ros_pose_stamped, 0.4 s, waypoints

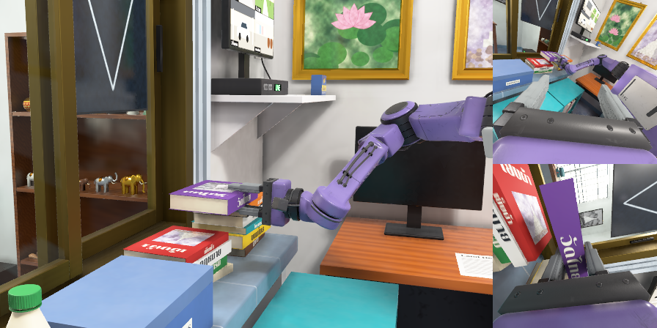R 482 -607 178, 67 -74 2, -1 1 100, 38. L 494 90 377, -21 -97 -7, -96 20 21, 94. Camera 963 394 410, -45 -88 -14, -89 45 1
right_pose: {position: {x: 0.4815, y: -0.6071, z: 0.1776}, orientation: {x: 0.653, y: 0.252, z: 0.257, w: 0.666}}
right_gripper: {position: 0.0376}
left_pose: {position: {x: 0.4939, y: 0.0904, z: 0.3767}, orientation: {x: 0.516, y: -0.520, z: 0.369, w: 0.572}}
left_gripper: {position: 0.0940}

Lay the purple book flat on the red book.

right_pose: {position: {x: 0.5427, y: -0.5491, z: 0.1406}, orientation: {x: 0.650, y: 0.250, z: 0.259, w: 0.670}}
right_gripper: {position: 0.0273}
left_pose: {position: {x: 0.4932, y: 0.0919, z: 0.3769}, orientation: {x: 0.515, y: -0.520, z: 0.370, w: 0.573}}
